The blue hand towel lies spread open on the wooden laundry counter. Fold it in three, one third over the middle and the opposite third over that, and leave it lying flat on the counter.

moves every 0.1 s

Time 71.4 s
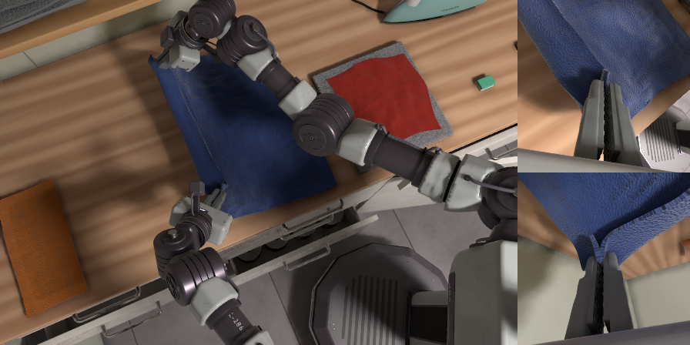C575 R442744381441581497504500400004e533715334 L479750310529571564591499460004e509686218

R480518490 L486509491
R487514493 L491507494500498501500
R495507496 L497503496
hold
R504498497
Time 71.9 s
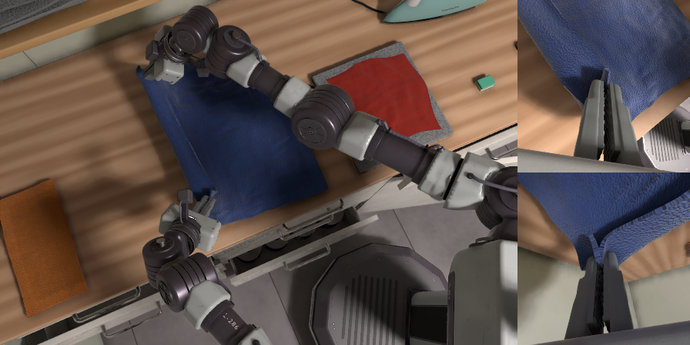C575 R434751379440580498503500400004e532709335 L473754308527571565592500462004e509689219

hold
R503499497500501501500
hold
hold
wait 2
L503499498
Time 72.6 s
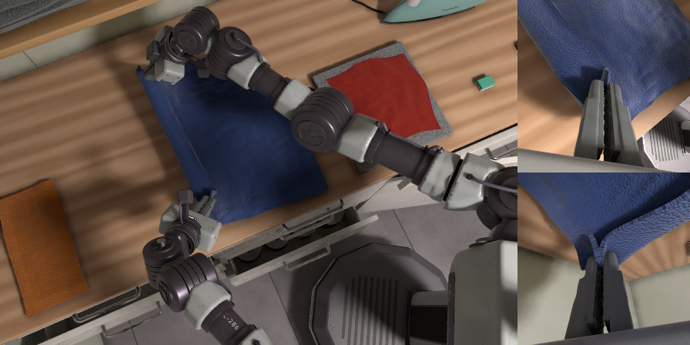C575 R434751378439580498502500400004e532711334 L474754307527571565592500462004e509689219

hold
L503499498
hold
R504498497
hold
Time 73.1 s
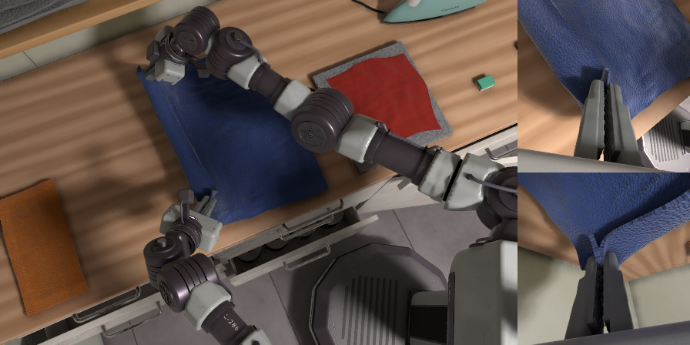C575 R435751378440580498502500400004e532711334 L474754307527571565592500462004e509689218

R506499498500499500500 L505500499501500500500
R512501501501498499500 L511501502501502500500
R520504505501496497500 L519504505500504500500
R526510507500494496500 L526507508500505500500
R530514509500492496500 L530511509500506500500
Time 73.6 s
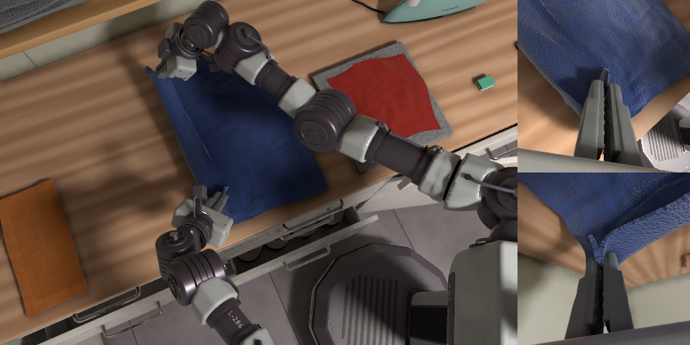C575 R442754381443582495510500400004e534715336 L482756310531571563590500456004e509689218

R530518508501492496500 L529514508500506500500
R529520508501492496500 L528516508501506500500
R527522507501493496500 L526517508501505500500
R526522507501493496500 L525518507500505500500
R525522506501493497500 L524518507500505500500
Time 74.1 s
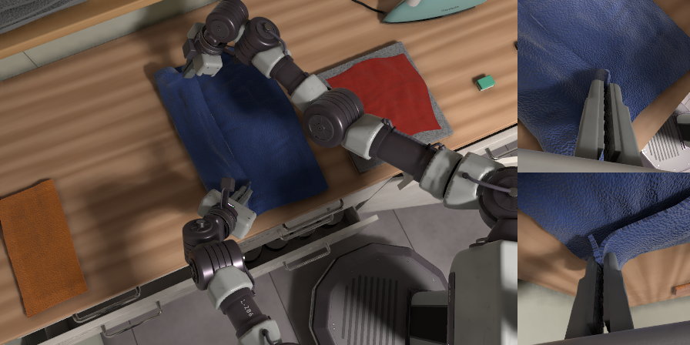C575 R456766386450586489523500403004e539722340 L495766315537571560585500448004e509693220

R521518505501494497500 L520516506500505500500
R517514503501495498500 L516513504500504500500
R511507501500497499500 L511508501
R507503498500498499500 L506503499501501500500
hold
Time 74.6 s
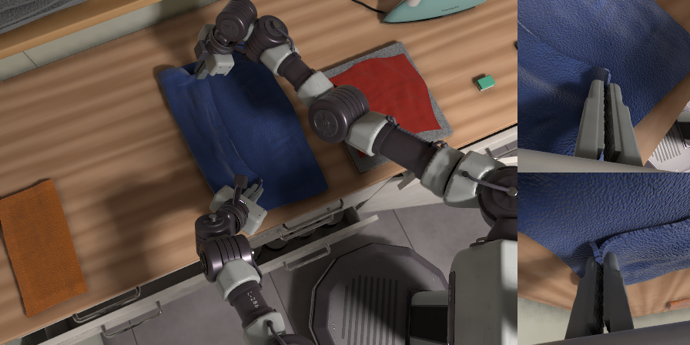C575 R461772388454588486528500404004e542725343 L501771317540570559583500444004e511697223

L501499498500501500500
R502498498
hold
R503498499 L504499498
R507497502500499500500 L508499496500502500500
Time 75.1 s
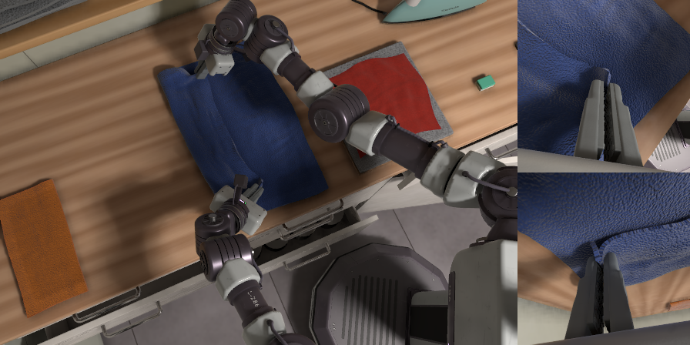C575 R462772388454588486529500404004e542724343 L501771317541570558582500443004e511697223

R510497504 L510499495500503501500
R510497504500498501500 L510499496500503501500
R508498502 L509498497
L505499498499501500500
hold
